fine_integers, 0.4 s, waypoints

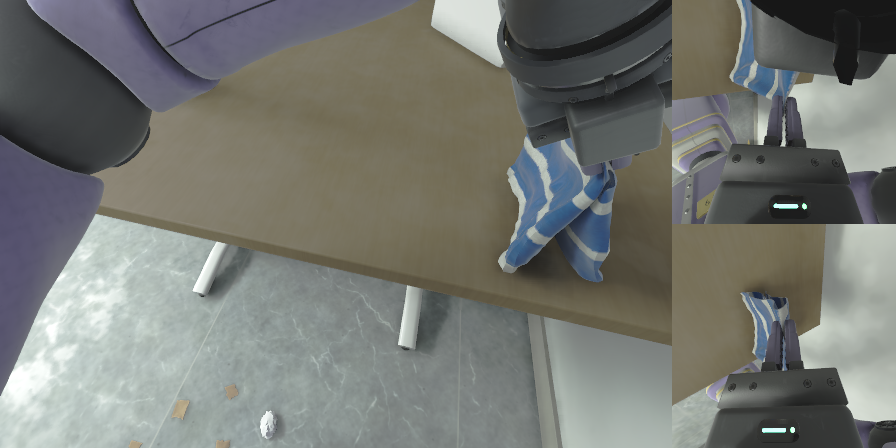R 458 -206 899, 6 -62 -78, -19 -77 61, 3. L 350 -179 901, 11 -62 -77, -19 -78 60, 4. Camera 177 -1 1040, 62 1 -79, 2 -100 0
45786,-20604,89931,24611,-2114,1565,333,35019,-17906,90060,24608,-1901,2252,369

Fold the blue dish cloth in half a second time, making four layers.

47128,-14748,88342,24907,-2229,1699,0,36423,-12099,88418,24822,-1999,2284,588
